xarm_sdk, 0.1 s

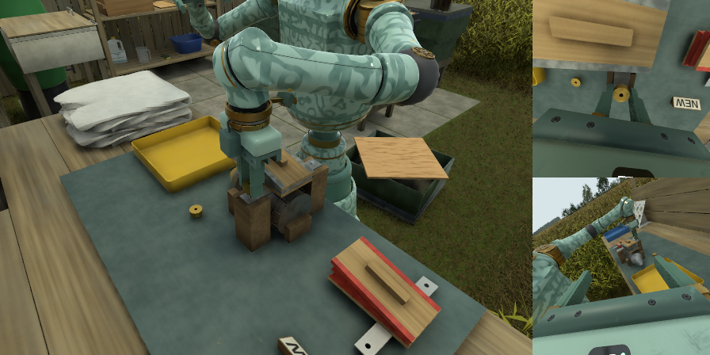R 402 -58 1236, 5 98 -21, 99 -8 -13, 110. L 512 477 1041, 1 0 -100, -13 99 0, 27. Base. Camera 683 891 1397, -35 -71 -61, -90 44 0
right.set_servo_cartesian([401.8, -57.5, 1236.3, -147.4, -75.5, 53.9])
right.set_gripper_position(850)
left.set_servo_cartesian([511.9, 477.3, 1041.1, -179.9, 0.6, -172.8])
left.set_gripper_position(208)
base.move(0.0, 0.0, 0.0)

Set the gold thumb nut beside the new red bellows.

right.set_servo_cartesian([401.7, -57.6, 1236.4, -147.5, -75.5, 54.0])
left.set_servo_cartesian([505.6, 498.0, 1054.0, -179.9, 0.6, -180.0])
left.set_gripper_position(126)
base.move(-0.1, 0.0, 0.0)
